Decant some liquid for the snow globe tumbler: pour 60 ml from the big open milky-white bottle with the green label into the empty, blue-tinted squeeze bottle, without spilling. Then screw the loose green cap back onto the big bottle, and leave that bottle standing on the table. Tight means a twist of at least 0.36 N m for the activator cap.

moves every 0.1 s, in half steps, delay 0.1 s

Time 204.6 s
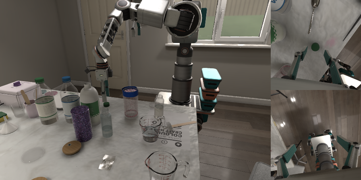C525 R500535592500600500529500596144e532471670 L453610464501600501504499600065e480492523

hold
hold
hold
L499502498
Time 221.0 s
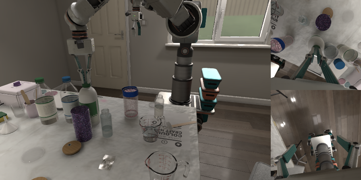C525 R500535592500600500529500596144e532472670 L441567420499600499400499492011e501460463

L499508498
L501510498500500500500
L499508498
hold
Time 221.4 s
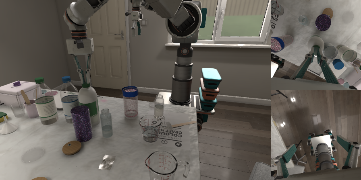C525 R500535592500600500529500596144e532471670 L441567420499600499400499492012e501460463

L502508499
L504508499e496500507
L506508500e493498512
L506504500e492498515
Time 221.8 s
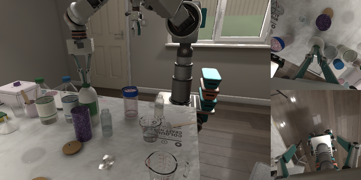C525 R500535592500600500529500596144e532471670 L441567420499600499400499492012e500460464

L506496498
L506482498500500500534
L504452499
L500424500500500500540
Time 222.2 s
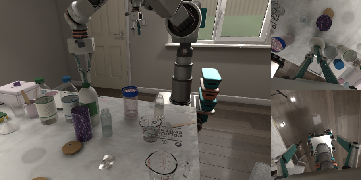C525 R500535592500600500529500596144e532471670 L442565420499600499400499492012e501458466

L500406500499500498540
L498402501499500498540
L500420500500500500528
L500444500500500500500
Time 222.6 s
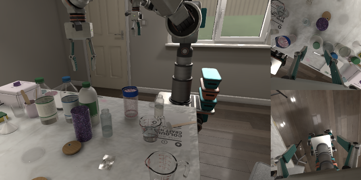C525 R500535592500600500529500596144e532471670 L442548420499600499400499492080e504451469

L500470500
hold
hold
hold
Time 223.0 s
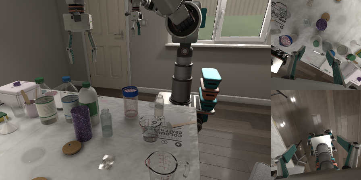C525 R500535592500600500529500596144e532471670 L442545420499600499400499492080e505450469

hold
hold
hold
hold
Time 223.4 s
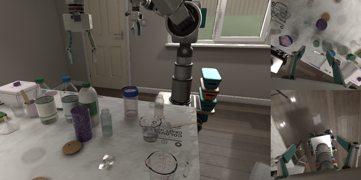C525 R500535592500600500529500596144e532471670 L442545420499600499400499492080e505450469

hold
hold
hold
hold
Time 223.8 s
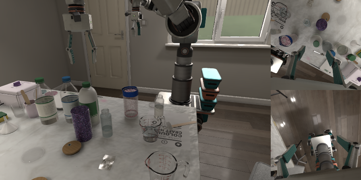C525 R500535592500600500529500596144e532471670 L442545420499600499400499492080e505450469

hold
hold
hold
hold
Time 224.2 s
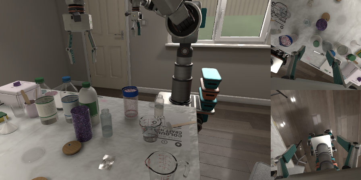C525 R500535592500600500529500596144e532471670 L442545420499600499400499492080e505450469

hold
hold
hold
hold
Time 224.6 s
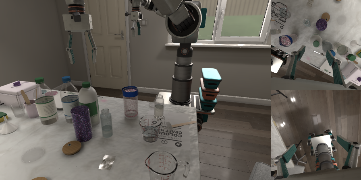C525 R500535592500600500529500596144e532471670 L442545420499600499400499492080e505450469

done
